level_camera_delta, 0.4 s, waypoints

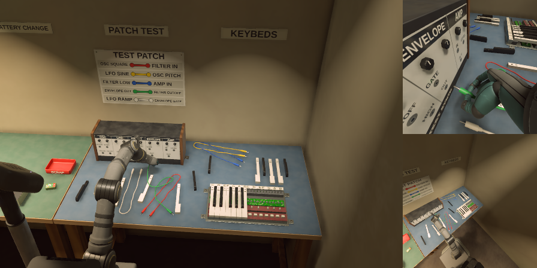R -255 1198 1432, -18 77 62, 92 34 -16, 0, tips 14 30 90, 16 46 92, 5 39 52. Base. Camera 1244, 0 58 81, 100 0 0

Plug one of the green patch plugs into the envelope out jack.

R498506514494494503500t502515491i503486490m500500500
